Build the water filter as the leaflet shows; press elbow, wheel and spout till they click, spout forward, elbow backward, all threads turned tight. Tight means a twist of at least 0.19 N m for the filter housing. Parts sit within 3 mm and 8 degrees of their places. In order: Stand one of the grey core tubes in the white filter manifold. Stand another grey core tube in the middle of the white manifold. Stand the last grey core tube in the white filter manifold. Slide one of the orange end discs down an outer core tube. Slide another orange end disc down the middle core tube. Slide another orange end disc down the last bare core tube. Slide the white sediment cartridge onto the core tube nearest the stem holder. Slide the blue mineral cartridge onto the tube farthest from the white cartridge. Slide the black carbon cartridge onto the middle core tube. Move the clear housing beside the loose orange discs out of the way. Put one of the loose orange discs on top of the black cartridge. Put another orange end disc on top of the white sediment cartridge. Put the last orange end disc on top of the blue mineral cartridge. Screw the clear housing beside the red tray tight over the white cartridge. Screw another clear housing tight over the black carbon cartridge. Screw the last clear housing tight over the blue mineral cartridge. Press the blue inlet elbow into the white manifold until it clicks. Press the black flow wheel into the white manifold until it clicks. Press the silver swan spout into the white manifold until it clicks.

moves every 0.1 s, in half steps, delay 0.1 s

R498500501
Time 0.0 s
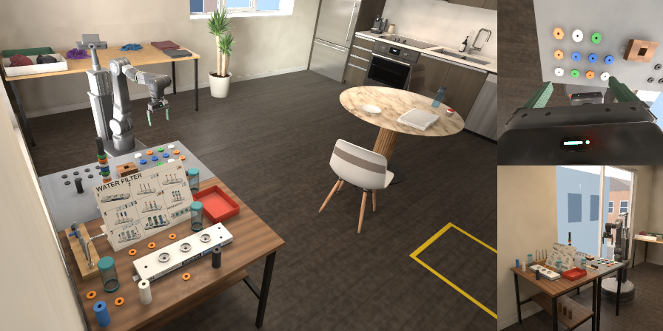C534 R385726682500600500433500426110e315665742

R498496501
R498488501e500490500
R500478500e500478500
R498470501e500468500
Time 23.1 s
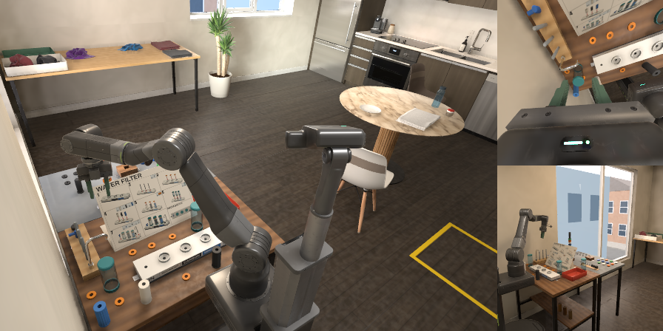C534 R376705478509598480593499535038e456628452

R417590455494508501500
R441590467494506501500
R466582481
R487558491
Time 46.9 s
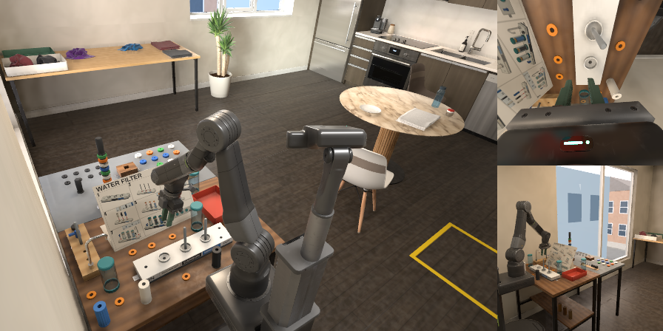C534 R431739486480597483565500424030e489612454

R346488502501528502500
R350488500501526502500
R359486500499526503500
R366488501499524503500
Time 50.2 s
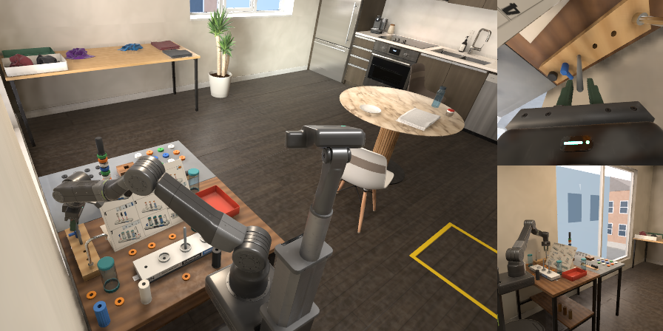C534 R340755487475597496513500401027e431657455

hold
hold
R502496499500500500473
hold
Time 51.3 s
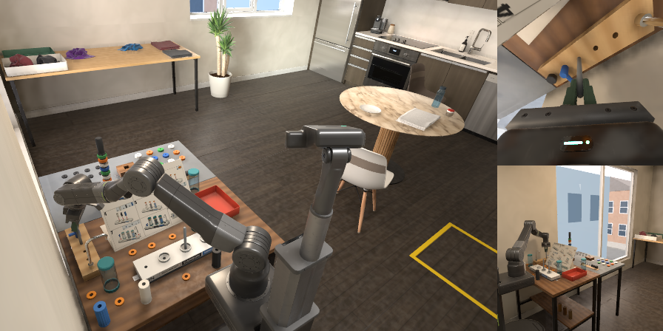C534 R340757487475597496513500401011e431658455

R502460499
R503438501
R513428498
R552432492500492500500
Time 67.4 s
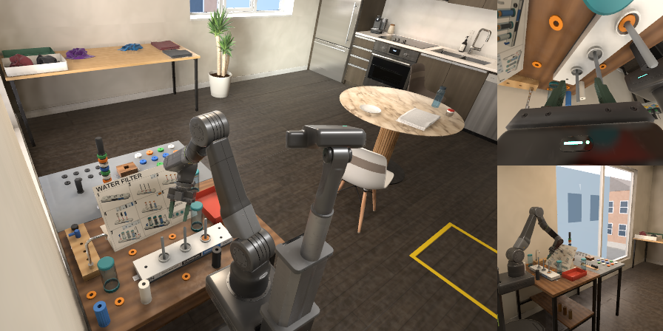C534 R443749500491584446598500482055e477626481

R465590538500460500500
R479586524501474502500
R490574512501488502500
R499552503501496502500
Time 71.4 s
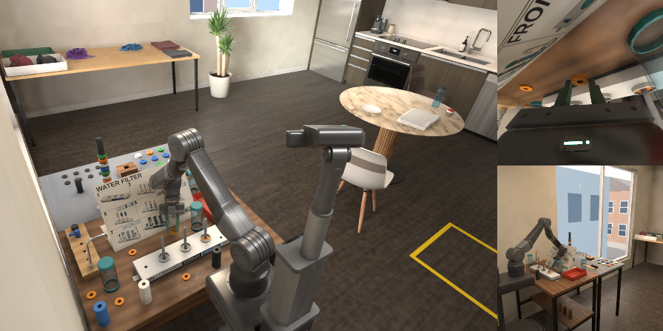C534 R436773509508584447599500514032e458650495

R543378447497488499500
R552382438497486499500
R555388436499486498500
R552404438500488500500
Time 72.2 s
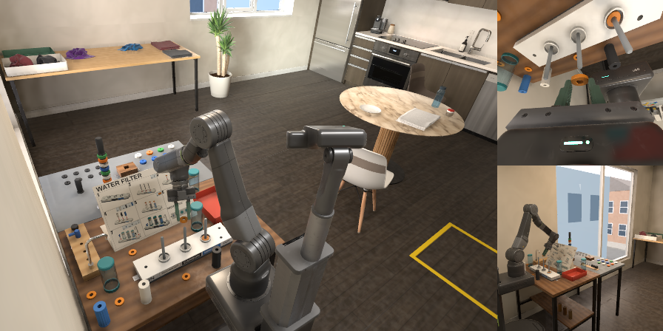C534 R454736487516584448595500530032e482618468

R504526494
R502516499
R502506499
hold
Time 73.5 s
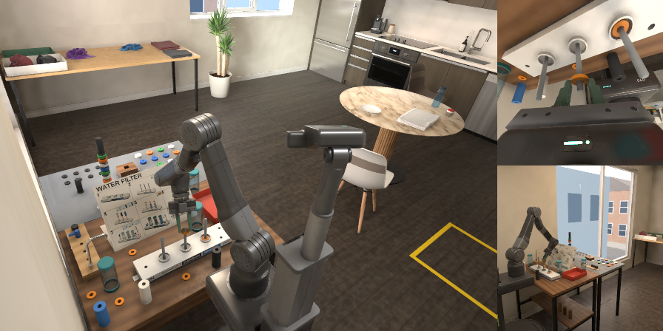C534 R455752486517584448595500530032e474624474

R502566499
R502564499
R502562499
R502548499
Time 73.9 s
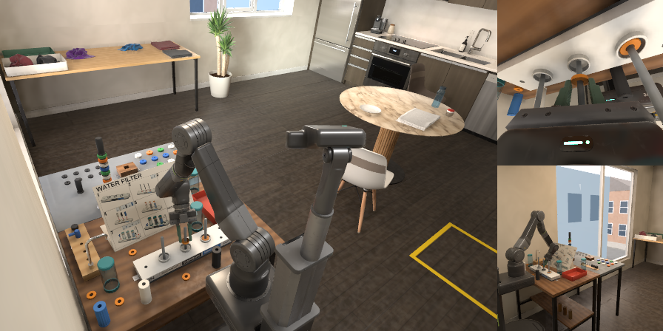C534 R454767486517584448595500530032e465633480

R502530499
R502514499
hold
hold
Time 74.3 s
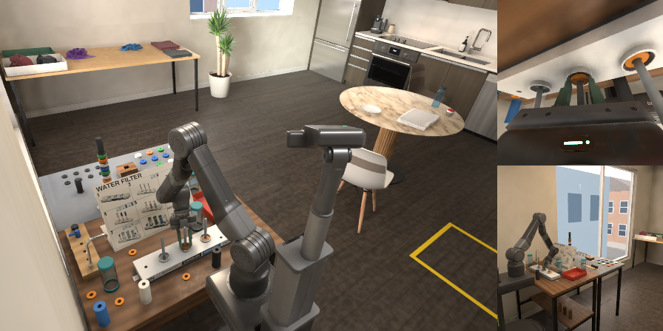C534 R454773486517584448595500530032e461638484

hold
R502498499500500500514
hold
hold
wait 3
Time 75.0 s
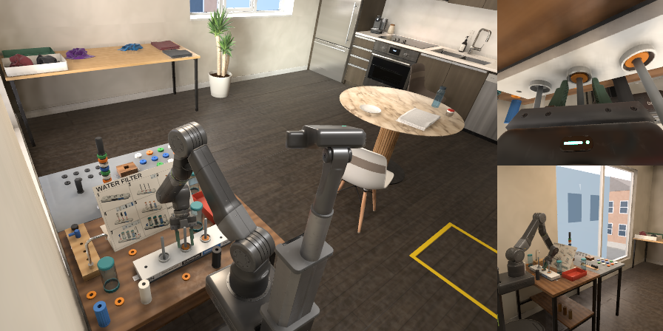C534 R455773486517584448595500530046e461638484

hold
hold
hold
R500482500
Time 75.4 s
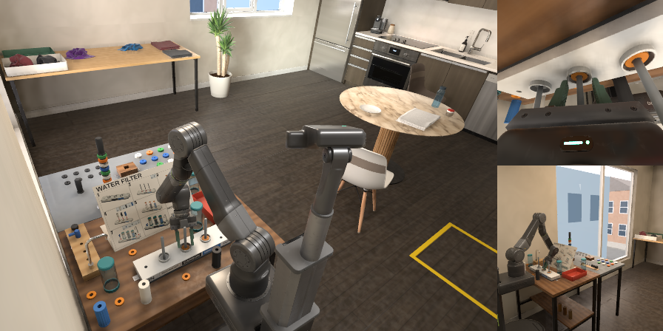C534 R455773486517584448595500530046e461638484

R500462500
R502428499
R504398498500498500500
R503378496500494500500
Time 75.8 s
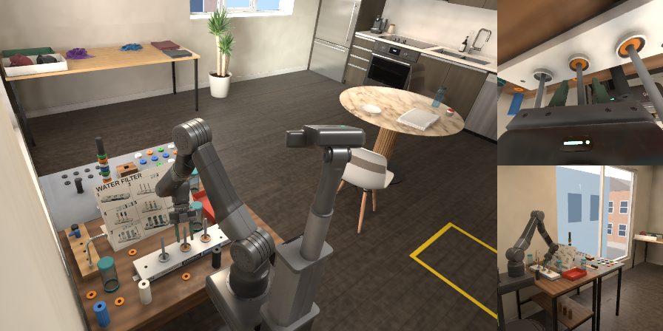C534 R454762486517584448595500530046e466632480

R505372493500486500500
R507376487500474500500
R509390482500460500503
R511432474497444499500
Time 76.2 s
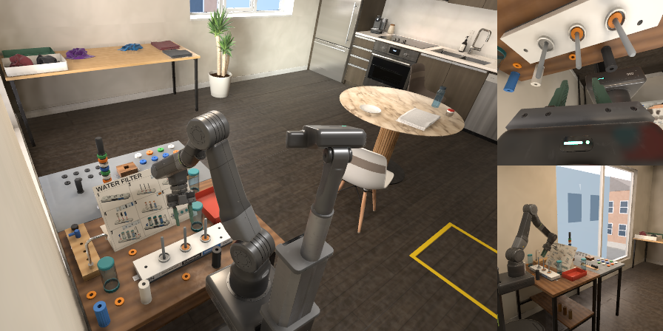C534 R455735485523584452590500544046e480618466

R515476468497428499500
R514518466499420498500
R512540467500416500500
R513550469500416500500
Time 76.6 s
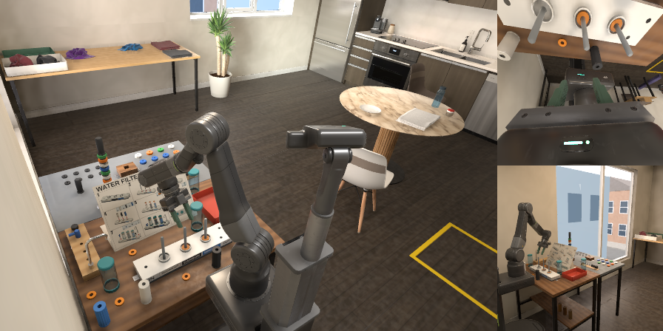C534 R458733478545584470555500583049e480615456

R511550470500416500503
R510552470500416500500
R508552471500416500500
R507550470501418502500
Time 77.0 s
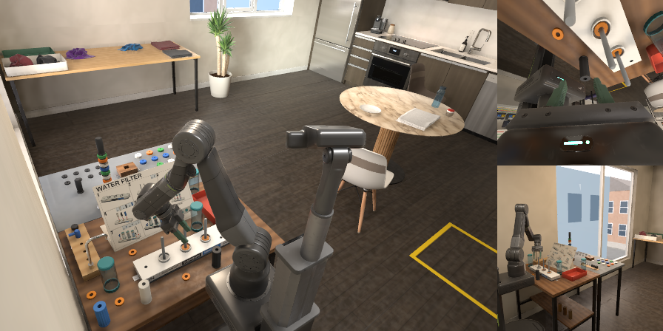C534 R460744472555584503495500600052e472617446

R504550469501418502500
R502550470500418500500
R501554470500418500504
R499560471499422503500
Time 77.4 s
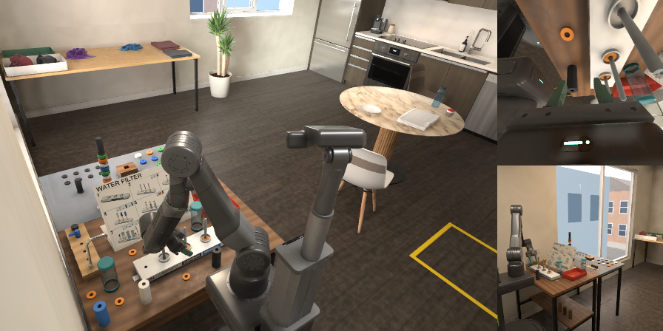C534 R460755465543583535437500578052e466620433

R499564471499430503500
R500568478498448501500
R500566487498468501500
R500550496498486501500
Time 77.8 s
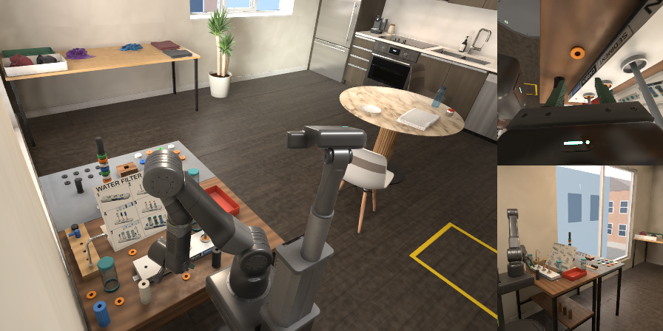C534 R460769459523583550409500541056e455629421

R502532499
R503516501
R501506502
hold
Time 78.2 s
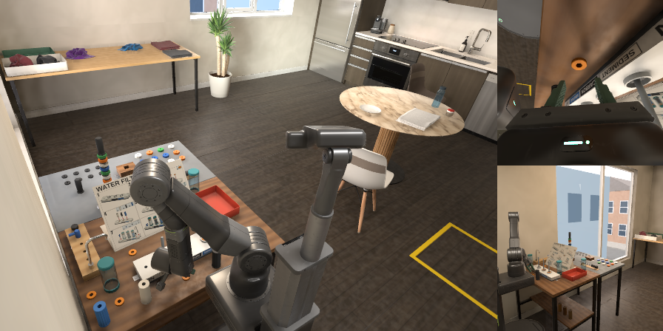C534 R460776459521584551407500538056e447636421

R501500502
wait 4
R501500502
hold
hold
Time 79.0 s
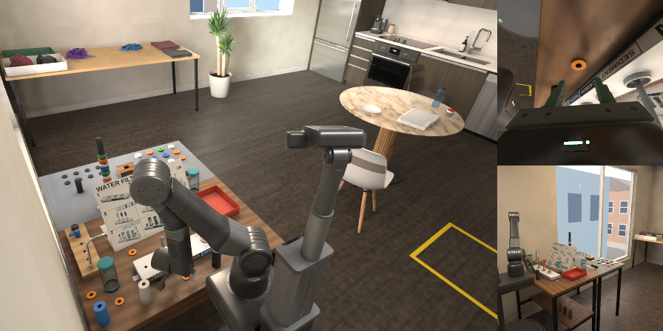C534 R460776459521584550408500538056e446637421

hold
R503510501
R504522503500500500495
R504536503
R503542501500500500493
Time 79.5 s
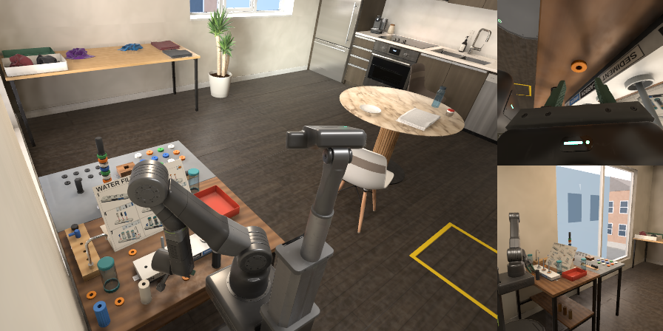C534 R460778459521584551408500538056e444639422

R503534501
R503522501
R503510501
hold
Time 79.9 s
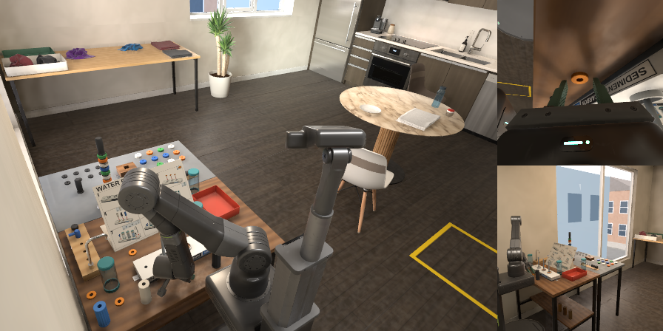C534 R460785459521583551408500538049e437647424

hold
R500500500498500501472
hold
hold
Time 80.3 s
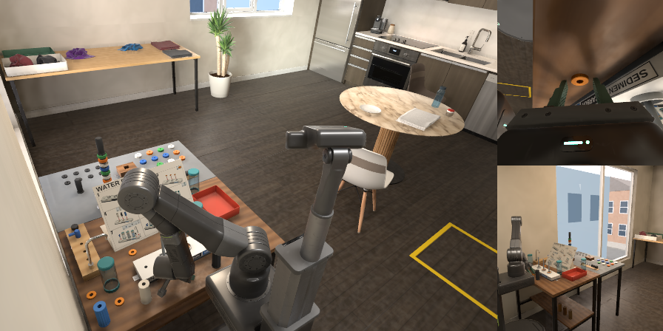C534 R460786459521584550408500538049e436647425

hold
hold
hold
hold
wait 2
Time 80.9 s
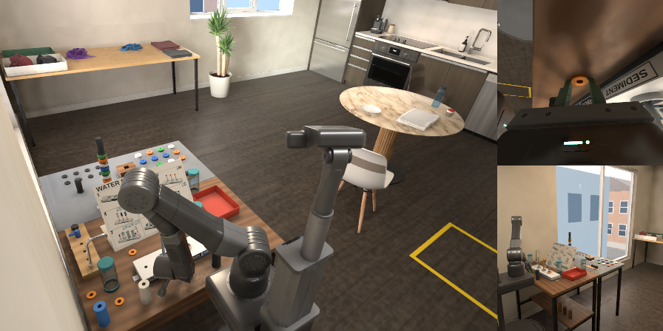C534 R460786459521584550408500538032e436647425

hold
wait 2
R503482501
R501458502
R497424504
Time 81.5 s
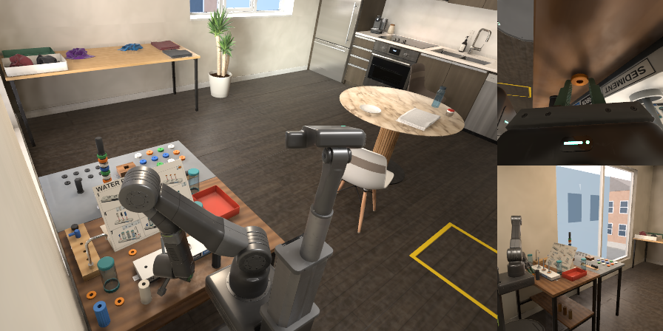C534 R460783459521584550408500538032e437646424

R494396505503500501500
R485378510
R471374519502500499500
R449384533
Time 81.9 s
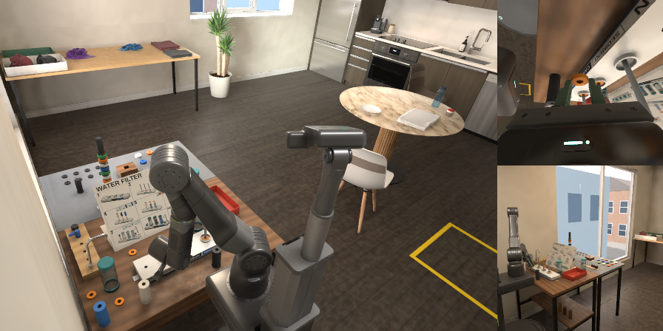C534 R457761461520584550407499538032e459625423

R430398542
R422420549
R425440547502500499500
R441466539
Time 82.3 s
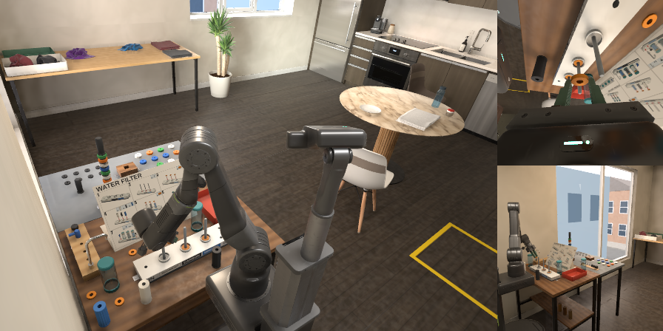C534 R442741470521584550408500538032e477614430

R460488527
R479506515
R494516505
R500514500
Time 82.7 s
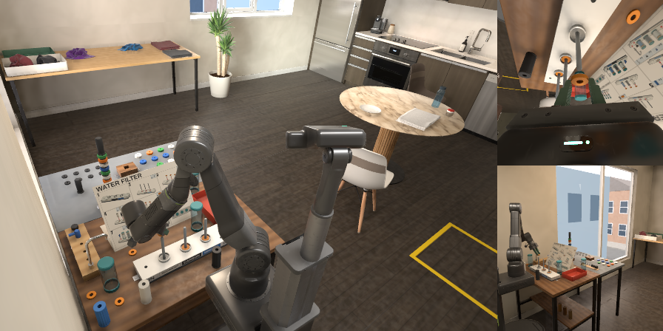C534 R434739474521584550408500538032e474616433

hold
R503502501
hold
hold
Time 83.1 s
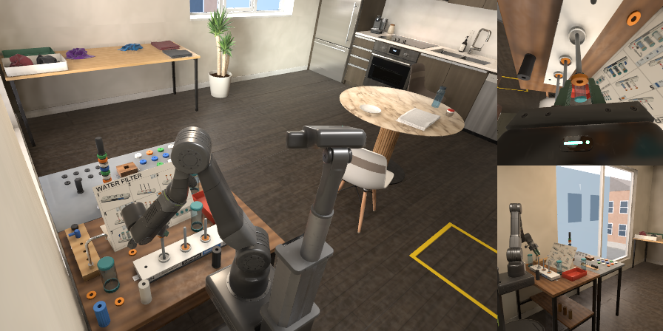C534 R435741474521584551408500538032e473617433

hold
R502504499
R502512499
R503532501
R501550502
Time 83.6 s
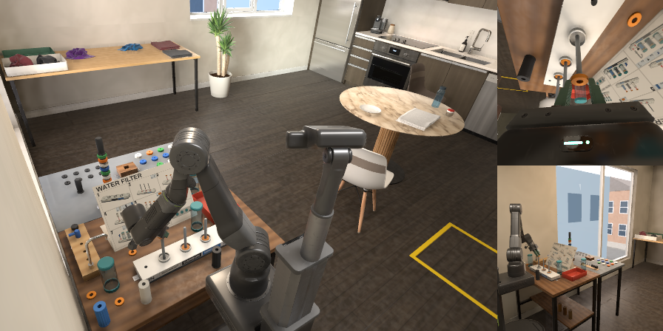C534 R434743474521584551407500538032e471617433

R501562502
R503564501
R503566501
R502566499
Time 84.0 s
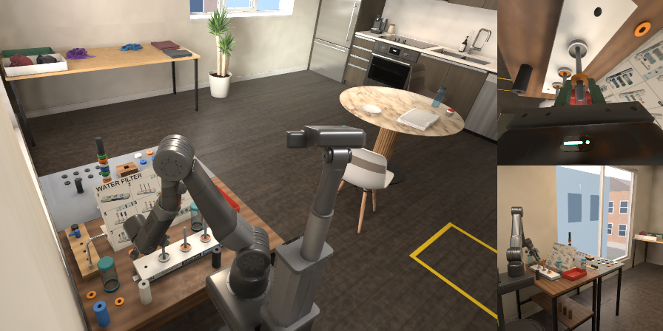C534 R435757474521584551408500538032e460624433

R502564499
R502560499
R503546501
R503530501
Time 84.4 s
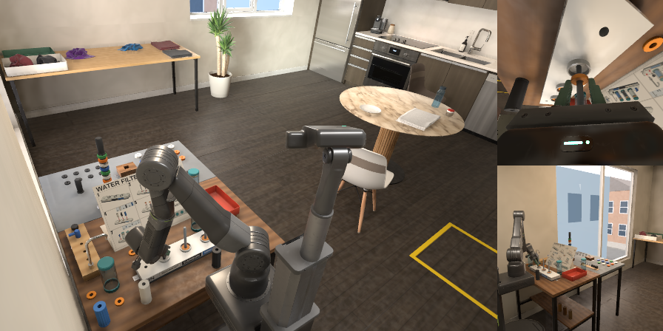C534 R434770474521584551408500538032e448633434

R503514501
hold
hold
R502498499
R502498499500500500514
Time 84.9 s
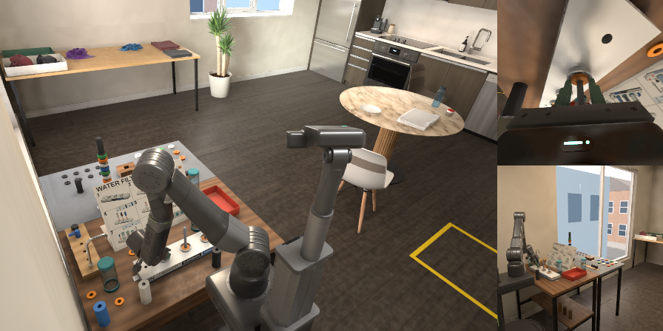C534 R435773474521584551408500538032e445637435

hold
hold
hold
hold
hold
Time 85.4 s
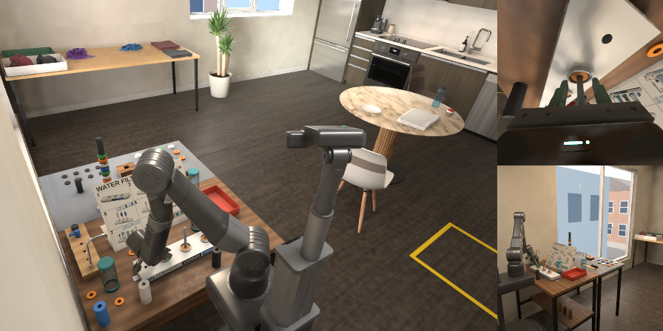C534 R435773474521584551408500538046e445637435

hold
R503484501
R503464501500500500504
R502438499
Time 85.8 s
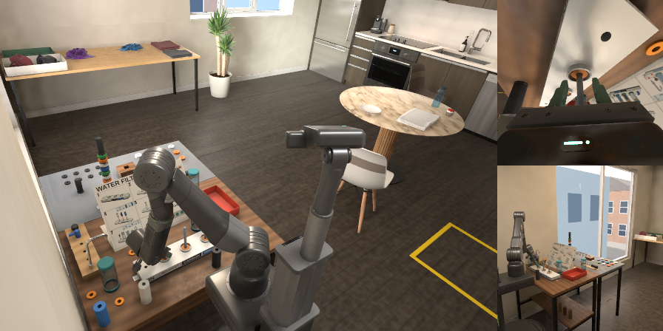C534 R435771474521584551407500538046e446636434

R500420491498500501515
R492424444496500502500
R482440395491500505518
R475458371474500511500
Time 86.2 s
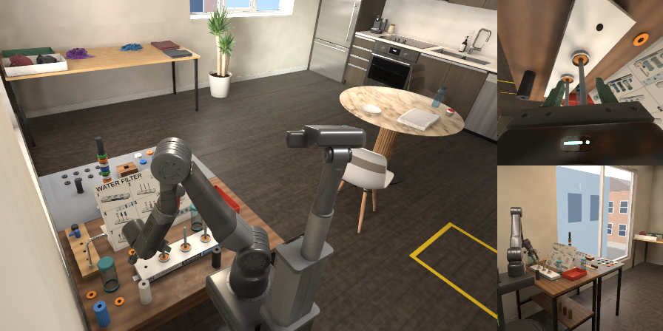C534 R433756466520585549407500538064e459625431

R476470373454500516500
R478482381446500521500
R479496392444500522500
R482518420455500518500
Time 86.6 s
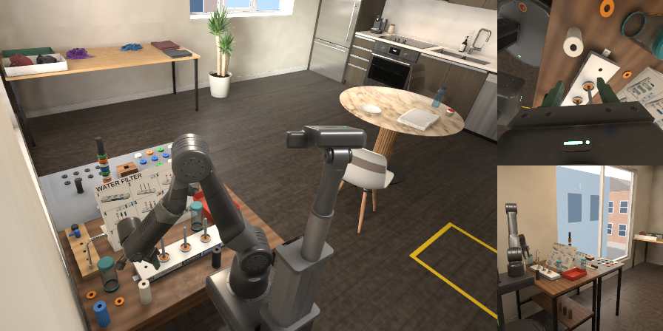C534 R428750440508598519407500538064e473617424

R487538453469500514500
R494540479483500506500
R499528494
R502514499
